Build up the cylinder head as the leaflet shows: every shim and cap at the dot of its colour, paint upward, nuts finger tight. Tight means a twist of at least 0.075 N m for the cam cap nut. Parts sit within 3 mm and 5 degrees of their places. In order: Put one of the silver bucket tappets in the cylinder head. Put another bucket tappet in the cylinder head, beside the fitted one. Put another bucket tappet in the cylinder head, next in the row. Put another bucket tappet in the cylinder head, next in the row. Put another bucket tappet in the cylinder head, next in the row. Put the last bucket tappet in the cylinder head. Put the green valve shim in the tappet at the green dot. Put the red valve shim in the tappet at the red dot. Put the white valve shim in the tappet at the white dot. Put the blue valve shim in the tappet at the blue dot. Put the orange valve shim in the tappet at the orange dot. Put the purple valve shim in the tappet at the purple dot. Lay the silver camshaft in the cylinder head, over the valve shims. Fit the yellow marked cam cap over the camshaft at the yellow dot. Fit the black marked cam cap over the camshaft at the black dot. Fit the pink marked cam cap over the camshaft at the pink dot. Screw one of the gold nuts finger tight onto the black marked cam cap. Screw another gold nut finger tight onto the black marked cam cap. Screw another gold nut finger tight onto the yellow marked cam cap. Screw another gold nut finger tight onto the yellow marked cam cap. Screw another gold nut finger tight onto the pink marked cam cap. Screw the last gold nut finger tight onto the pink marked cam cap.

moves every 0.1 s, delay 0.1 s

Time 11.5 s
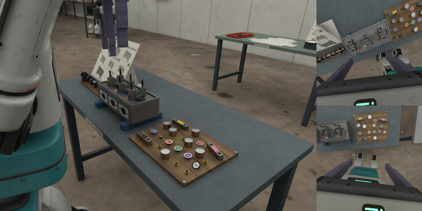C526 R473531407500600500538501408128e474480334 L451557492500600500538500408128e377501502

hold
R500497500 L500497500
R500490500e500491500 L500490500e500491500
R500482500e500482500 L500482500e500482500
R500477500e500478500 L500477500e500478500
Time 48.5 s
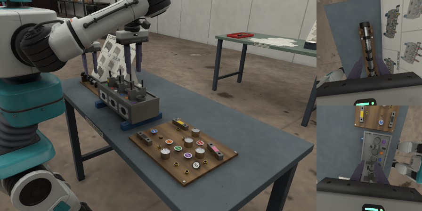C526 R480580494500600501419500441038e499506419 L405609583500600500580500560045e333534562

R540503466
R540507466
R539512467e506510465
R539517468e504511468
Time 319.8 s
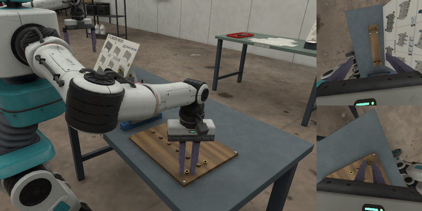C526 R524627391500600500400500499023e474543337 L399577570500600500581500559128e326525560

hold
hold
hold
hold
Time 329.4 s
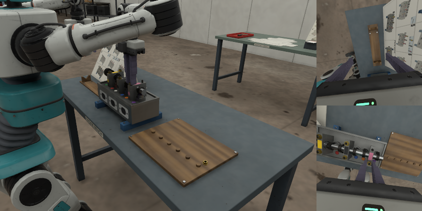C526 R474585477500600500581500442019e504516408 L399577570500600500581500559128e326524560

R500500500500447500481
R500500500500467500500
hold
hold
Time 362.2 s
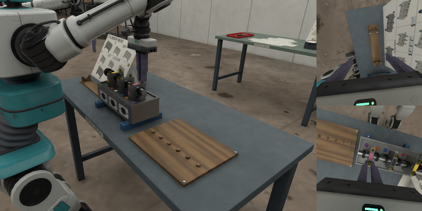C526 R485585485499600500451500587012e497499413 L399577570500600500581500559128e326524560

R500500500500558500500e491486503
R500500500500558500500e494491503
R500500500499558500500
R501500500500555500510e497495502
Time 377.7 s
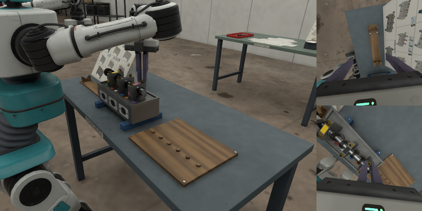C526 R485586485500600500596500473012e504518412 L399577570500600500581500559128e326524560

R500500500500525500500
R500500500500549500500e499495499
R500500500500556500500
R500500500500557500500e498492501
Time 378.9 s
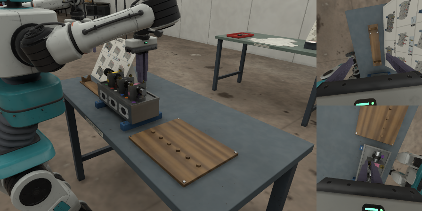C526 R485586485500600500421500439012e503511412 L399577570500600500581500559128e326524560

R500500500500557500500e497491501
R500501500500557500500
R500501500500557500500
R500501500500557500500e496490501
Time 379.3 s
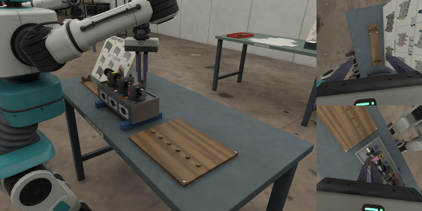C526 R485586485499600500405499532012e501507412 L399577570500600500581500559128e326524560

R500501500500558500500
R500501500500558500500
R500501500499557500500
R500501500499557500500e493488503
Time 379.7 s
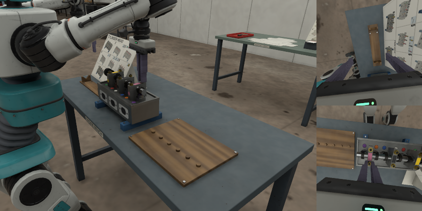C526 R485586485499600500464500593012e499503413 L399577570500600500581500559128e326524560

R500501500500557500500
R500501500500557499500
R500501500500557500500
R500501500500553500510
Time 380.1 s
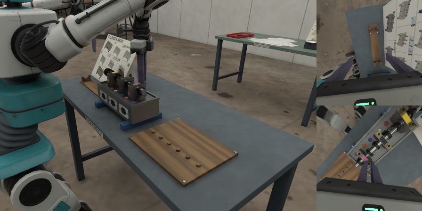C526 R485586485500600500538500592012e497499413 L399577570500600500581500559128e326524560

R500500500499533500507
R500500500499512500500
R500500500500502500500
hold
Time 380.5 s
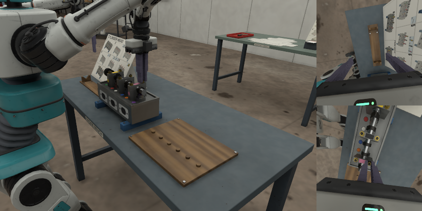C526 R485586485500600500572500569018e495496414 L399577570500600500581500559128e326524560

R501500500
R501500500500496500500e499498500
R500500500500477500500e502502500
R500500500500456500500
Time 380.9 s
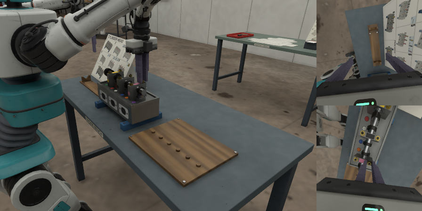C526 R485586485500600500567500574019e495496414 L399577570500600500581500559128e326524560

R500500500500446500500
R500500500500445500500
R500500500500445500500
R500500500500445500500e504508499
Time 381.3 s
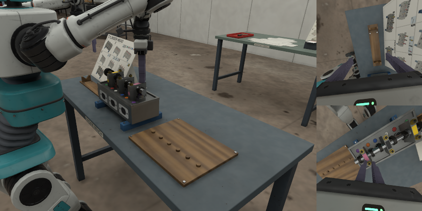C526 R485586485500600500482500598019e499502413 L399577570500600500581500559128e326524560

R500501500500445500500
R500500500500445500500
R500500500500445500500
R500500500500446501500e503508499
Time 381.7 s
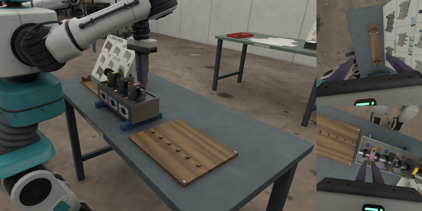C526 R485586485500600500415500553019e501506412 L399577570500600500581500559128e326524560

R500500500500446500500
R500500500500445500500
R500501500500445500500
R500501500500445500500e502506500
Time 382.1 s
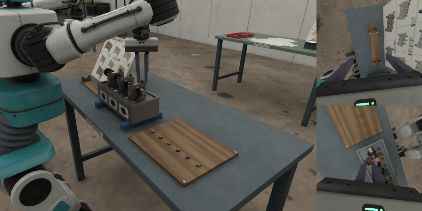C526 R485586485500600500404500473019e502510412 L399577570500600500581500559128e326524560

R500500500500445500500
R500499500500445500500
R500500500500445501500
R500500500499445500500e502506501
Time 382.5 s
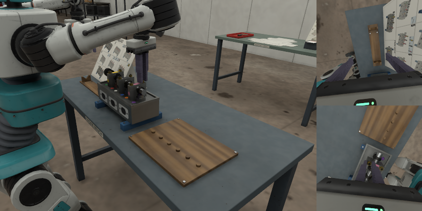C526 R485586485500600500447500415019e503512412 L399577570500600500581500559128e326524560

R500500500500445500500
R500500500500449500489e501503500
R500501500500469500500
R500500500500489500500
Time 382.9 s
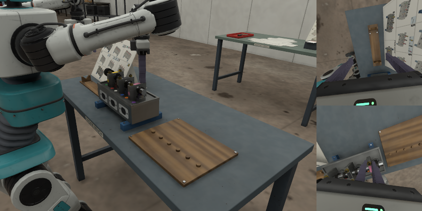C526 R485586485500600500523500403013e504515412 L399577570500600500581500559128e326524560

hold
R500500500
R500500500500501500495
hold
hold
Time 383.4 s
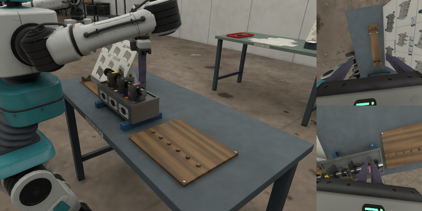C526 R485586485500600500524500403012e504515412 L399577570500600500581500559128e326524560

R500500500500524500500
R500500500500548500500
R500500500500557500500e497491501
R500500500500558500500
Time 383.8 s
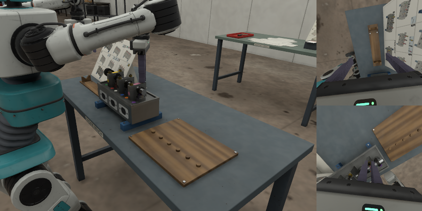C526 R485586485500600500467500405012e503513412 L399577570500600500581500559128e326524560

R500500500500558500500
R500500500500558500500
R500500500500557500500e497491501
R500500500500557500500
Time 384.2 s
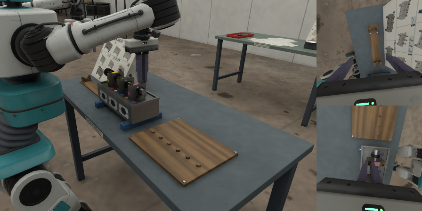C526 R485586485500600500406500465012e502510412 L399577570500600500581500559128e326524560

R500500501500558500500
R500500501500558500500e496491501
R500500501500558500500
R500500500500558500500
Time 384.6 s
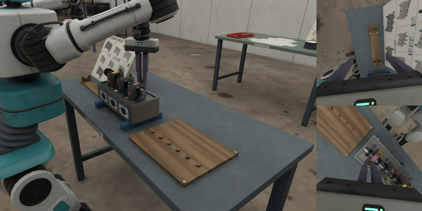C526 R485586485499600500413499550012e501506412 L399577570500600500581500559128e326524560

R501500500500558500500e495489501
R501500500500557499500
R501500500500557499500
R501500500500558500500
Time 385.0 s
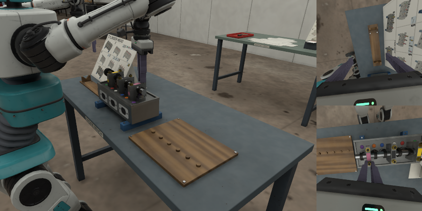C526 R485586485500600501483499598012e499502412 L399577570500600500581500559128e326524560

R501500500499558500500
R501500500499558500500e492486504
R501500500500558499500
R501500500500554499500
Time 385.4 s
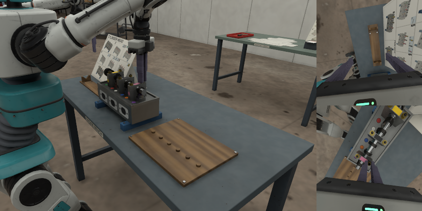C526 R485586485500600501565500576013e496497413 L399577570500600500581500559128e326524560

R501500500499534500500
R500500500
R500500500500502500500
hold
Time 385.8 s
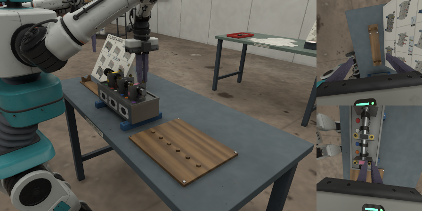C526 R485586485500600500584500554014e494495414 L399577570500600500581500559128e326524560

R500500500500500500510
R500500500500500500508
hold
hold
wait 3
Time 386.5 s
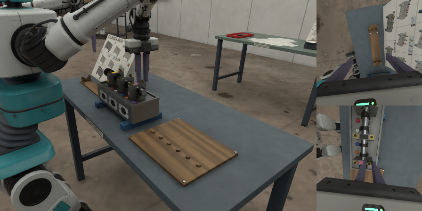C526 R485586485500600500584500554022e495495414 L399577570500600500581500559128e326524560

hold
R500492500
R500481499
R500470495500498500500
R500464490500494500500
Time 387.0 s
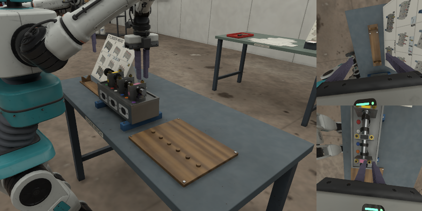C526 R485578484500600500584500555022e494493411 L399577570500600500581500559128e326524560

R501474480500489500500
R501488472500484500540
R502496469500482500540
R501497469500482500540
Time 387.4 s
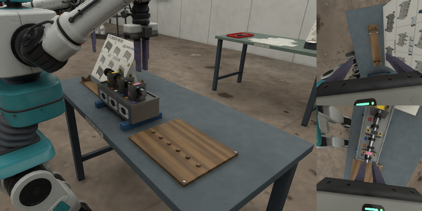C526 R486571473500600501570499572022e495493399 L399577570500600500581500559128e326524560

R501498469499482500540
R501498469499482500540e501507470
R501498469499482500540
R501498469499482500540
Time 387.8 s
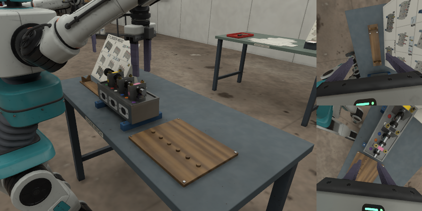C526 R486570461500600501550499586062e495496388 L399577570500600500581500559128e326524560

R501498469499482500540
R501498469499482500540
R501498469500483500525
R501498469500483500500
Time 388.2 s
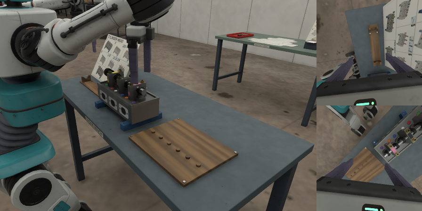C526 R487569446500600501522499598128e495505370 L399577570500600500581500559128e326524560

R501498471499483500500
R501498474499485500500
R501498480499489500500
R501499487499493500500
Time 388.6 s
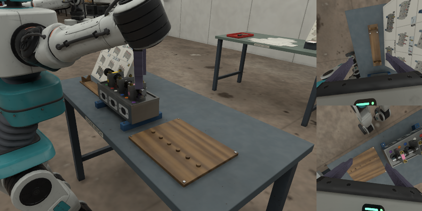C526 R487568434500600501499499600128e493514360 L399577570500600500581500559128e326524560

R500500494499496500500
R500500498
hold
hold
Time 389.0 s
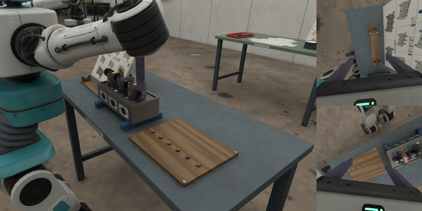C526 R487568433500600500495500600128e492516359 L399577570500600500581500559128e326524560

hold
hold
hold
hold
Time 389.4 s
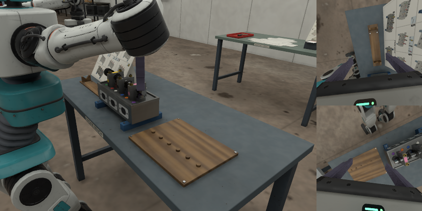C526 R487568433500600500496500600128e492516359 L399577570500600500581500559128e326524560

hold
hold
hold
hold
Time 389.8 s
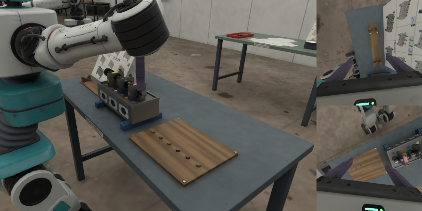C526 R487568433500600500496500600128e492516359 L399577570500600500581500559128e326524560

done
